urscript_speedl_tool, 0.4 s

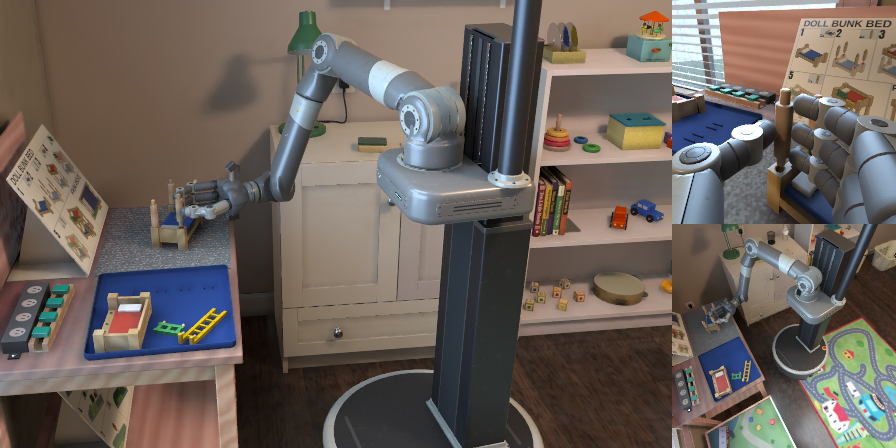R -383 823 1855, -83 1 -56, -56 0 83, 13, tips 0 -20 175, 30 17 178, 0 17 178, -30 17 178. Base. Camera 933, 0 42 91, 100 -1 0

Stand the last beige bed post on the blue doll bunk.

speedl(in_tool([-0.011, -0.003, -0.002, 0.00, 0.00, 0.00]), a=5)
rq_move(255)
set_thumb([0.000, 0.000, 0.000])
set_index([0.000, 0.000, 0.000])
set_middle([0.000, 0.000, 0.000])
set_ring([0.000, 0.000, 0.000])
set_base([0.000, 0.000, 0.000])
